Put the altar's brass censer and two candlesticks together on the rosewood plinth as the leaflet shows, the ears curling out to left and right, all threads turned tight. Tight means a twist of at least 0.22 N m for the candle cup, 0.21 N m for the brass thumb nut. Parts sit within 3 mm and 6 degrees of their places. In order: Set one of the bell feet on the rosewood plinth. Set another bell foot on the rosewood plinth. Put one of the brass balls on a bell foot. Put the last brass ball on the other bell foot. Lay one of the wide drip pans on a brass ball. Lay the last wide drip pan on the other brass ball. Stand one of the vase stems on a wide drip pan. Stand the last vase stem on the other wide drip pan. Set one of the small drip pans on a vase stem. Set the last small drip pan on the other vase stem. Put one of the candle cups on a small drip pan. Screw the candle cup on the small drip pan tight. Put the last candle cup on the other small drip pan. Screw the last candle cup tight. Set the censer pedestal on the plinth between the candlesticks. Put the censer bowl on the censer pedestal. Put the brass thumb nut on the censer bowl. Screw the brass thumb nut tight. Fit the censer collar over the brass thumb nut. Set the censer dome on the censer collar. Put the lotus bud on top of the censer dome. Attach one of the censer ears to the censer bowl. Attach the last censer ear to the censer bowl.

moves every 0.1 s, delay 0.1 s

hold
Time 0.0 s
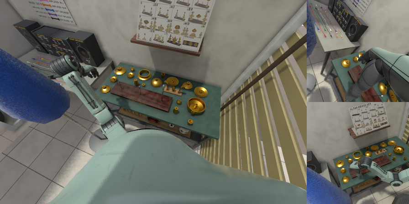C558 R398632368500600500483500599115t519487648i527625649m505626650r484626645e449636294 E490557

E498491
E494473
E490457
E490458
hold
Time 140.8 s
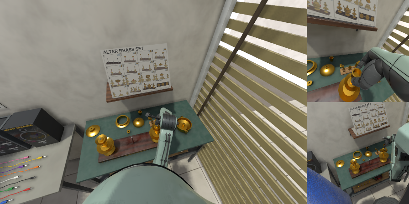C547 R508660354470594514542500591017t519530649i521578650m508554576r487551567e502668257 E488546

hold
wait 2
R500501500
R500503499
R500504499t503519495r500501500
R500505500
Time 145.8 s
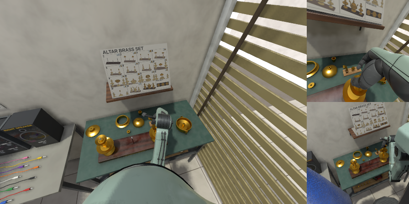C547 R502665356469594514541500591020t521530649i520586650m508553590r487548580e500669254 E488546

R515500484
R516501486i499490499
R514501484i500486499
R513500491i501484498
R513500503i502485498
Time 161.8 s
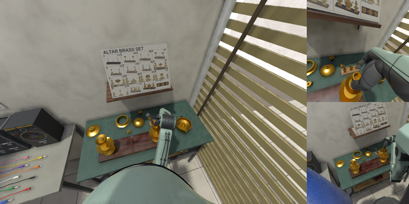C547 R506666359468594514541501591031t518519649i520585649m508553590r487548580e501668258 E488546

R491501490t501508499
R498500478t500503500
R506498475t499499500
R512499478t499498500
R514501484t499498500
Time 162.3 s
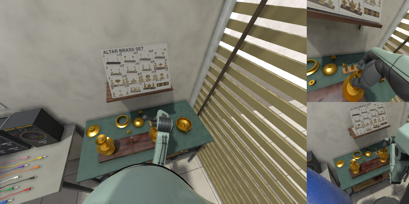C547 R504666353468594515541500591022t520528648i520586650m508553590r487548580e500669252 E488546

R515502483
R513501482i500489499
R511500493i500488499
R509500509i500490499
R501500522i500498500
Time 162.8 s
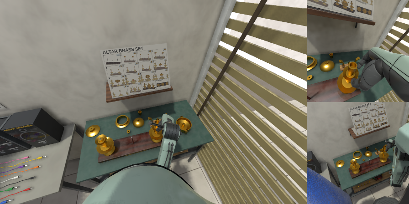C547 R511666347468594515541500591024t519526648i520586649m508553590r487548580e499670247 E488546

R493501525i499502500
R488500521
R486499515i499503500
R486499515i500502500
R487500516t504506500
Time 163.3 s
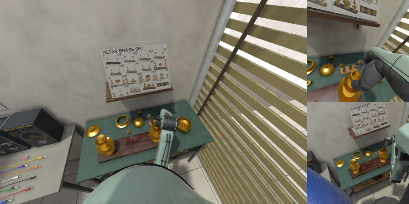C547 R507666357468594514541501591029t516521649i520585649m508553590r487548580e501668256 E488546

R490500505t504508500
R493501489t502507500
R499499479t500502500
R506498477t499499500
R511500481t499498500
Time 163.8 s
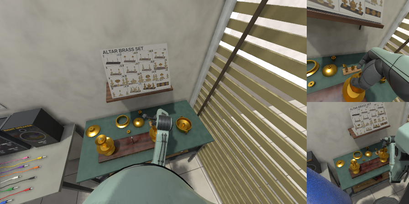C547 R503666355468594514541500591022t521529649i520586649m508553590r487548580e500669253 E488546

R514501485t499498500
R514501484i500493500
R513500483i500490500
R510500495i501488500
R507500511i501491499
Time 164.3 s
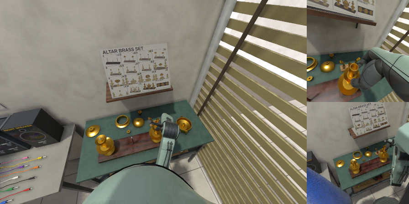C547 R510666346468594515541500591026t520526649i519590650m508553590r487548580e499670246 E488546

R500501521i500498500
R494501523i500502500
R489500519i499504500
R487499514
R486499515
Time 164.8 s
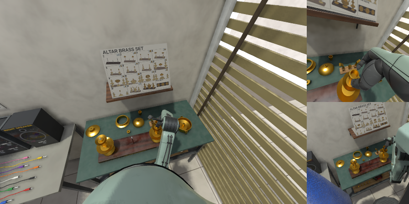C547 R509666355468594514541501591027t517523649i520585650m508553590r487548580e501669254 E488546

R487499516t504506499
R489500504t503508499
R493501489500500500500t501507499
R500500485500497500500t500502500
R507499488501494500500t499499500
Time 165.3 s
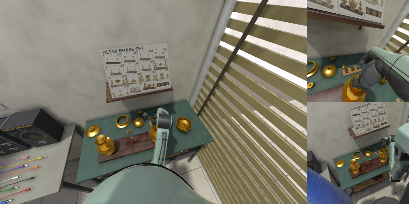C547 R503666357468594514541501591023t521528648i519586650m508553590r487548580e500668254 E488546

R509501494500490500500t499498500
R508502498500486500500
R506502499500483500500
R504501499500483500500
R502500499500484500500
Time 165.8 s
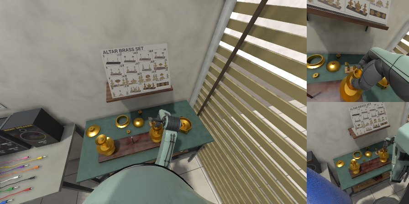C547 R506667354466594507520500598024t520527648i519586650m508553590r487548580e502668255 E488546

R501500499499484500500
R501500501499483500500
R501501502500483500500
R501501502500484501500
R500500501500484501500
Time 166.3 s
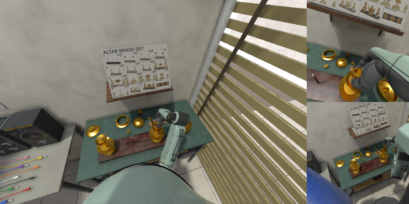C547 R507667354466594496488500599024t520527648i519586650m508553590r487548580e507666263 E488546

R499500500500484500500
R500500501500485500500
R500500501500487500500
R500500501500491500500
hold
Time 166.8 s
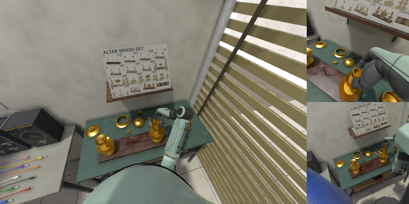C547 R507667354468594486460500592024t520527648i519586650m508553590r487548580e512663271 E488546

R500499500500499500500
hold
hold
R500501500499501500500t500501500i500499500
R500501500500502500500t500504500i501495500
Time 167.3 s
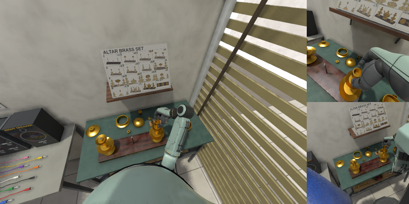C547 R507667354469594485456500590024t520527648i519586650m508553590r487548580e513663272 E488546

R499500499500502500500
Rt499504500i500495500
Rt500503500i499500500
Rt500503501
Rt500498500i500499500
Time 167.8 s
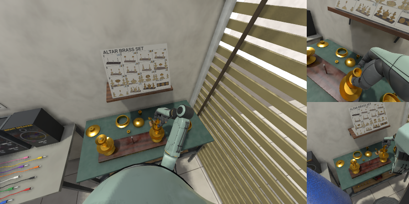C547 R507667354469594485459500591018t520531648i520583650m508553590r487548580e512663272 E488546

R501500500500501500500t501510498i502486497m500500498r500500498
R501500500500507500500t502523493i504474493m500499496r500500496
R501500499500513500500t503532489i506466488
R501499498500516500500m500500496r500500496
R501499498500518500500t504533488i506467487m500500496r500500497
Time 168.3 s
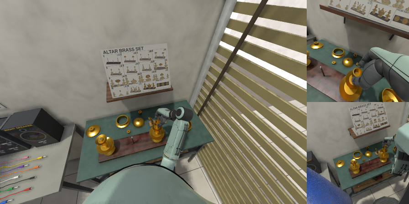C547 R507667354467594490471500596013t519533648i521580650m508552586r487548576e511664269 E488546

R501499498500518500500t505532489m500500496r500500497
R499499498501518500500m500500496r500501497
R498499499501518500500t508530489i491468486m500500496r500501497
R499499500501518500500t512530489m500500496r500501497
R500499500501518500500t515529490i490469486m500500497r500501497
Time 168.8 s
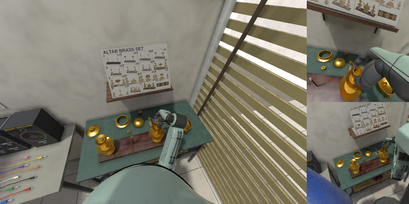C547 R507667353465594501505501600008t513537647i536576650m508552580r487549571e506667260 E488546

R501500500501518500500t517529489m500501497
R503500499500519500500
R503501496499519500500t509533487i505470489m500501499r500502499
R501500495499519500500
R500499498500499500500
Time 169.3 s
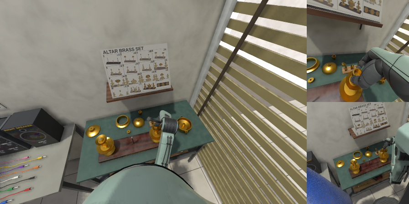C547 R507667354468594514539499592014t525533649i520578649m508553576r487551568e501669251 E488546

Rt503533487
hold
hold
hold
R502500497498505501500t500532488i505470489
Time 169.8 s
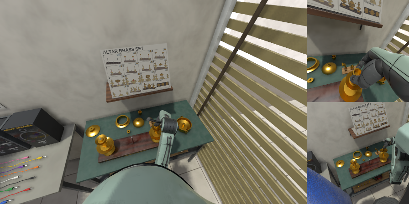C547 R507667354468594514536498593013t526534648i520579650m508554576r487552568e501669251 E488546

R503500496497509501500
R503500496497510500500
R503500496498509500500
R503500496
hold
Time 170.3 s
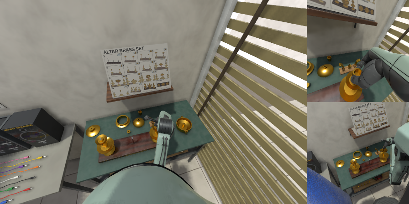C547 R507667353470594517549500587013t524533648i520579650m508554576r487552568e500669250 E488546

Rt501532488
hold
hold
R501499499500500500500
hold
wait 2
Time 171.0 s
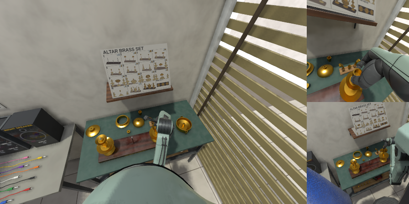C547 R506667354470594518548499588014t523533649i520579650m508554576r487552568e499669250 E488546

R500500500500500500500
Rt501533488i506469488
hold
hold
hold
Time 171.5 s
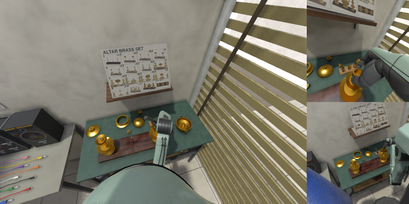C547 R506667354470594518548498587013t523534648i524579650m508554576r487552568e499669250 E488546

R500499501
R500500500500500500500
hold
hold
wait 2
R501500499499501500500t500517495i499482494
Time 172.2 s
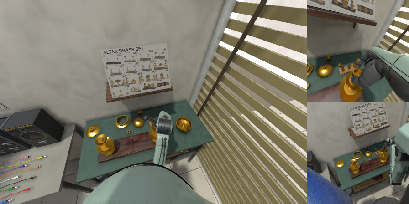C547 R506667354470594518549499587013t523534648i526579650m508554576r487552568e499669249 E488546

R502500498498502501500t501500500i500499500
R502500498t500499500i500501500
hold
Rt499500500
R501500499t499499500i500500499
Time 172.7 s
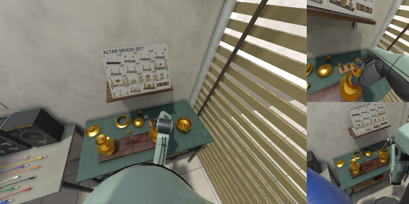C547 R507667353470594517551501586017t523532649i526582651m508554576r487552568e499669250 E488546

Rt499495500i500503500m500500501r500500501
Rt498491500i497507500m500499506r500498505
Rt497494500i496508500m500500507r500497508
Rt498498500i496503500m500500507r500497508
Ri497499500m499500507r500499506
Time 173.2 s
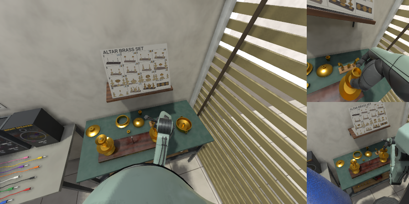C547 R507667353470594517551501586028t521524649i523589650m508553582r487549574e499669250 E488546

Rt499501500m499499506r500500504
Rt499503500i498499500m500500505
R500500500500501500500t499505500i499496500m500500502
R500500500500502500500t500505500i500494500
R500500500500502500500t500504500i500493500
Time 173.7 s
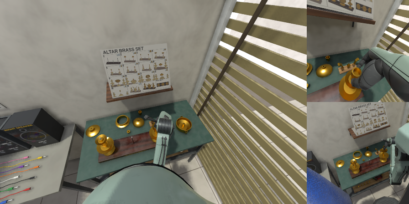C547 R507667353470594517552501586022t519528649i520586650m508552589r487549579e499669250 E488546

Rt500504500i500493500
Rt500504500i500498500
Rt500501500i501496499
Rt501512497i502484496m500500498r500500499
R499500499500501500500t502524492i504472491m500500496r500500496
R499500499500506500500t503533488i506465486
R499499498500512500500m500500496r500500496
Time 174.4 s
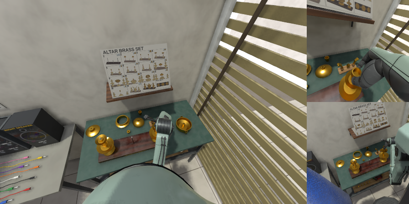C547 R507667353470594518553501585015t520533648i520581650m508553587r487549578e499669250 E488546

R499499498500515500500i506465486m500500496r500500497
R499499498500516500500m500500496r500500497
R499499499500517500500t506531489m500500496r500501497
R498498500500517500500t507530489i497464485m500500496r500501497
R498498501501517499500
